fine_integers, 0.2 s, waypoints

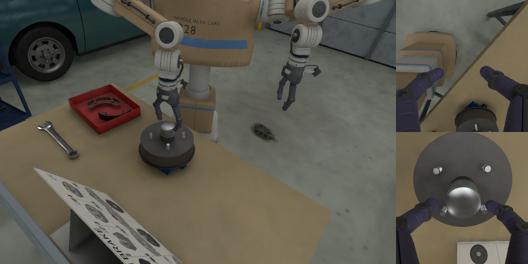R 396 -91 174, 0 0 -100, 63 78 0, 65, tips 0 -41 146, 0 41 146. L 311 312 256, 1 0 -100, 100 8 1, 50, tips 0 33 146, 0 -33 147. Base. Camera 1095 12 744, -76 1 -65, -6 99 8
39640,-9113,17360,10426,29604,12,6537,0,-4111,14588,0,4086,14638,31137,31223,25596,21263,23056,33,5018,0,3337,14563,0,-3340,14679,0,0,0

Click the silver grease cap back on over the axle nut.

38757,-11158,20680,7708,30434,-9,6448,0,-4067,14578,0,4022,14627,31093,31213,25607,21261,23055,38,5017,0,3337,14558,0,-3335,14685,14,-17,-1
